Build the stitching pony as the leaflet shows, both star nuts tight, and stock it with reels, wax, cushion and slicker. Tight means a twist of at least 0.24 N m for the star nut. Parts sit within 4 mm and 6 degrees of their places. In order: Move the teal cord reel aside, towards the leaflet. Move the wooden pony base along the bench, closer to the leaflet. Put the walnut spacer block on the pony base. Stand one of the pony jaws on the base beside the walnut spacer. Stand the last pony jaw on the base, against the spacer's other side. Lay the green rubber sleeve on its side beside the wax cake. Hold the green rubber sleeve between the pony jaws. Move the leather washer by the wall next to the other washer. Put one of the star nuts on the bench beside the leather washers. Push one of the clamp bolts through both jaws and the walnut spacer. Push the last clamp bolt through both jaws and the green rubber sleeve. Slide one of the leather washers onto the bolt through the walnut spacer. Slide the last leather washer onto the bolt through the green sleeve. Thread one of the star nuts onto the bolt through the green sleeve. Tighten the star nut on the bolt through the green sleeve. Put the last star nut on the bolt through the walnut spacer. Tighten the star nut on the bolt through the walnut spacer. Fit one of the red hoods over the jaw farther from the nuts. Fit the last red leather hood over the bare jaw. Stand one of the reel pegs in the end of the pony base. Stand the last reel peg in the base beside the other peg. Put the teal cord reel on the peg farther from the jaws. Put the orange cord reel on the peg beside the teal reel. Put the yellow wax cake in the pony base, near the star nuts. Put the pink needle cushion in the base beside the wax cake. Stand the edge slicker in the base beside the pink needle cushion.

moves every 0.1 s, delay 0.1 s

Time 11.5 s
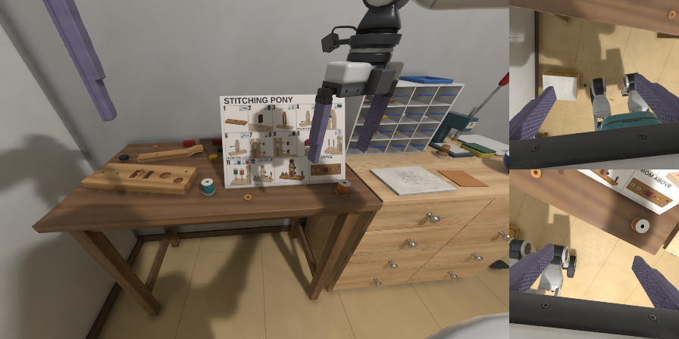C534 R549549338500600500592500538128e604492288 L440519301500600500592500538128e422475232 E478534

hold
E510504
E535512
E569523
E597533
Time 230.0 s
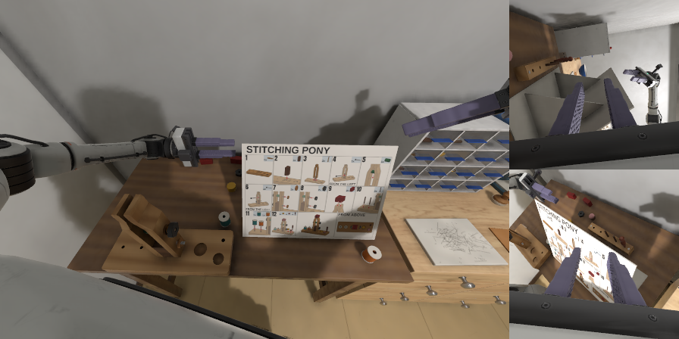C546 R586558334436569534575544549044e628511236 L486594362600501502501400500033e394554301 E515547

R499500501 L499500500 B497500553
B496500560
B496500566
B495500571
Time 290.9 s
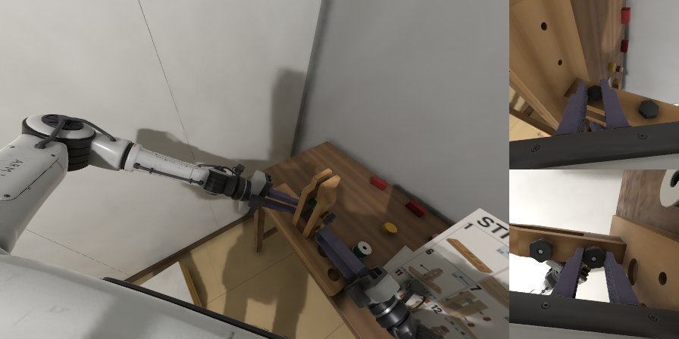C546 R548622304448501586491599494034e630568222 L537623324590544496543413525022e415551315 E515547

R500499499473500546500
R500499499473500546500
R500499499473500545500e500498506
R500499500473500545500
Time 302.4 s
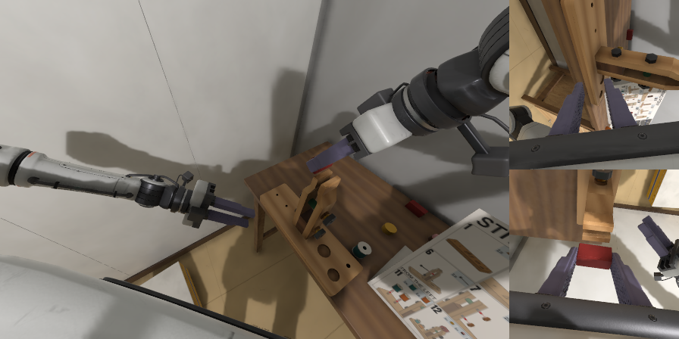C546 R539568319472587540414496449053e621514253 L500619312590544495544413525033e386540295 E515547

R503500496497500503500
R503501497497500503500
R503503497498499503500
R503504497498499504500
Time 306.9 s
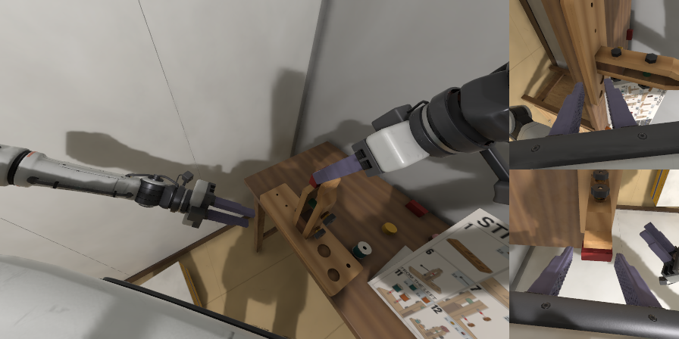C546 R544569314476587543409495459068e625515247 L500618312590544495544413525033e385540295 E515547

R517494501492533510500e500492494
R517497503491535511500e499492496
R517497502491535511500e499493497
R518498501491535511500e499495497
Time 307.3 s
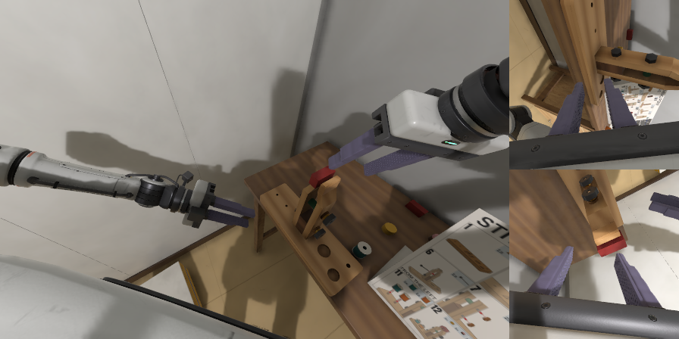C546 R551566314483589542403477510068e625512244 L500618312590544495544413525033e386540295 E515547

R518498502492535511500e499496497
R520500503492535511500
R522502505493535510500
R524506505493536510500
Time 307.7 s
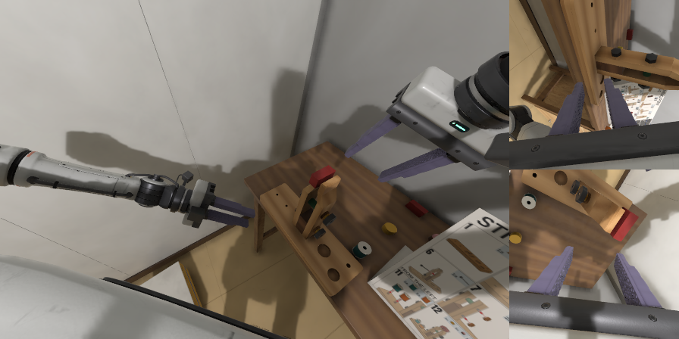C546 R560565315489592538428466560068e625510242 L500618312590544495544413525033e386540295 E515547

R527509507494536510500e503502495
R531513508495536510500e504504494
R534516510497536509500e505507494
R539522512498536508500e506510495
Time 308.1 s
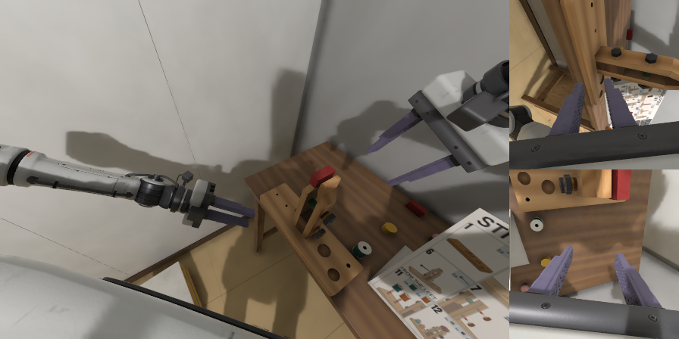C546 R573570318494594534477465591068e627512240 L500618312590544495544413525033e386540295 E515547

R542526514498536508500e505511497
R545529516498537507500
R546531516499537507500
R546531516499537507500
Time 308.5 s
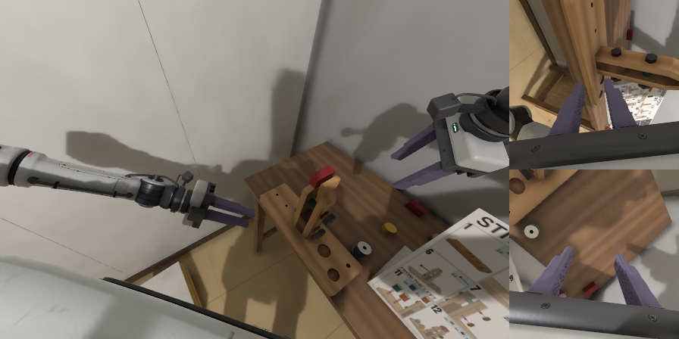C546 R592582325502595532533469589068e629517239 L500618312590544496544413525033e386540295 E515547

R546530516499537506500
R546531515499536506500e498508509
R545531515500536506500
R543529514500537506500
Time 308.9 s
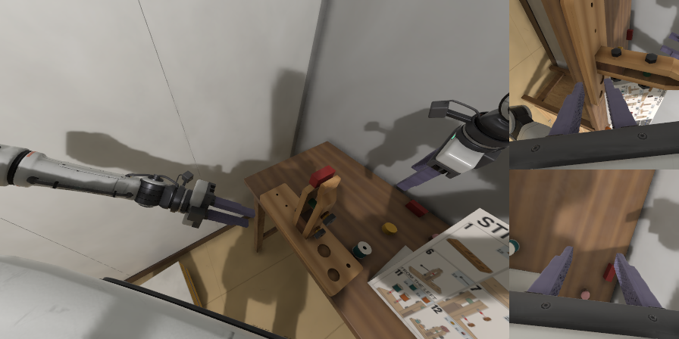C546 R612596331509596527579477557068e629522242 L500618312590544496544414525033e386540295 E515547

R540528511500537506500
R535526508501537506500
R531524506503537505500e496509511
R526522503503537504500e496507509
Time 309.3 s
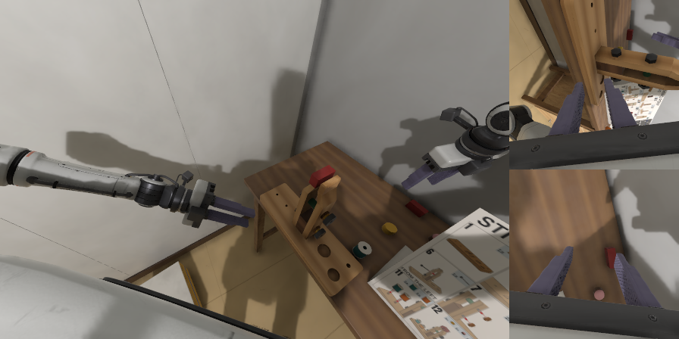C546 R629608336513597521599486504068e628528248 L500618312590544496544414525033e385540295 E515547

R522520500503537503500e496507508
R519519498504537502500e497507506
R517517495505537502500e499507504
R515516493505537502500e499506503
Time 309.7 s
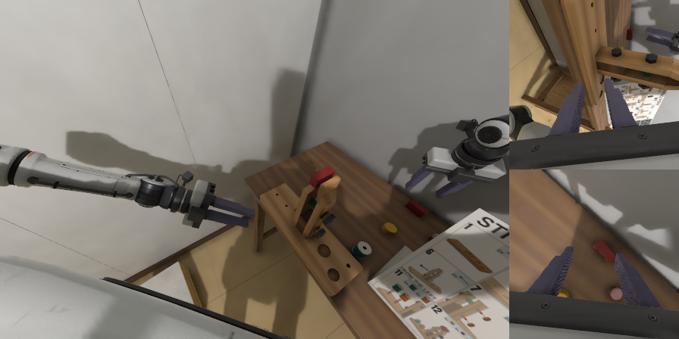C546 R639617335519597516586492449068e626532252 L500618312590544495544414525033e386540295 E515547

R514519493504536502500e497508506
R513523493504535502500e496509507
R510524494504528502500
R505520497502514501500
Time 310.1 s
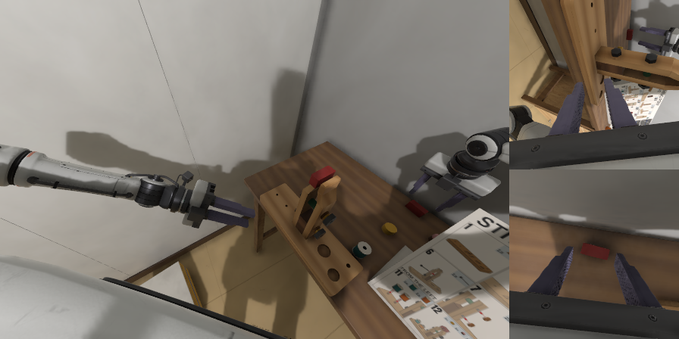C546 R645626332523597511548499412068e625535254 L500618312590544495544414525033e386540295 E515547

R501514500
hold
R500501500
hold
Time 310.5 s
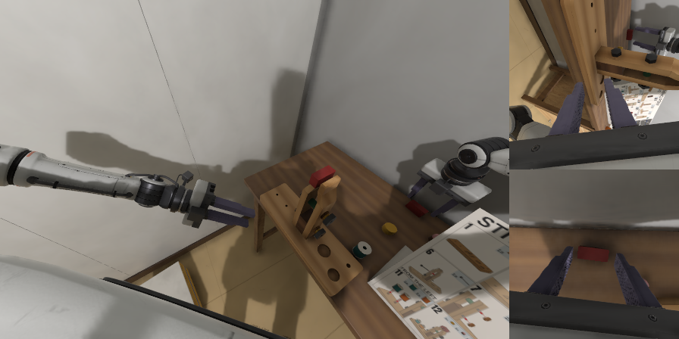C546 R646631332523597510541500409068e624538256 L500618312590544495544414525033e385540295 E515547

hold
R500503501
R500506501
R500512501
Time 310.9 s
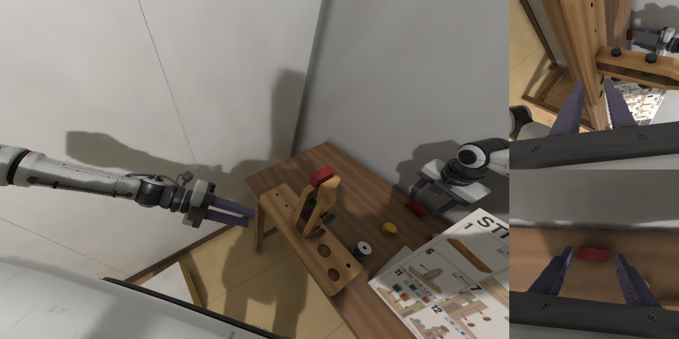C546 R646632332523597510541500409068e624538256 L500618312590544496544413525033e385540295 E515547

R501516500
R501514500
R500510500
hold
